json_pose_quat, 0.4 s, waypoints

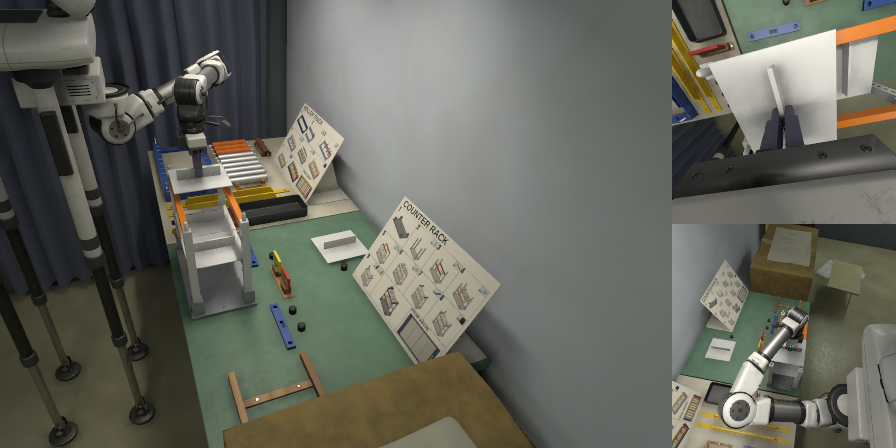R 444 -260 318, 0 -1 -100, 1 -100 1, 5. Base. Camera 320 -1447 908, 36 76 -55, 92 -39 6
{"arm": {"position": [0.444, -0.260, 0.318], "rotation": [0.003, 1.000, 0.005, 0.002], "gripper": 0.005}, "base": [0.000, 0.000, 0.000]}

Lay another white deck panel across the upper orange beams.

{"arm": {"position": [0.444, -0.260, 0.310], "rotation": [0.003, 1.000, 0.006, 0.003], "gripper": 0.000}}
